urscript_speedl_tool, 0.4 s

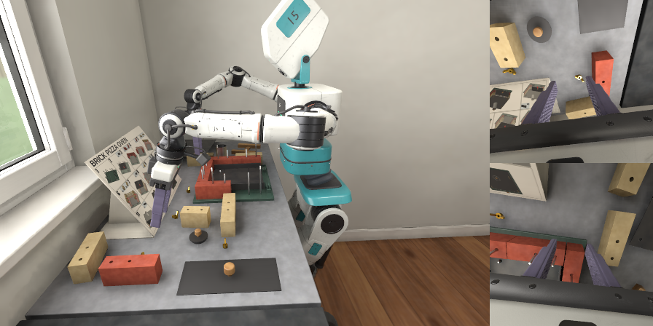R -233 411 1181, 0 100 0, -2 0 100, 59. L -243 387 606, -29 96 0, 3 1 -100, 59. Base. Camera 521, -1 37 93, 100 3 0

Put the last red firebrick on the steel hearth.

speedl(in_tool([0.000, 0.000, 0.000, 0.00, 0.00, 0.00]), a=5) # right
rq_move(138) # right
speedl(in_tool([-0.101, 0.175, 0.069, 0.01, -0.08, 0.01]), a=5) # left
rq_move(138) # left
set_base([0.000, 0.000, 0.000])
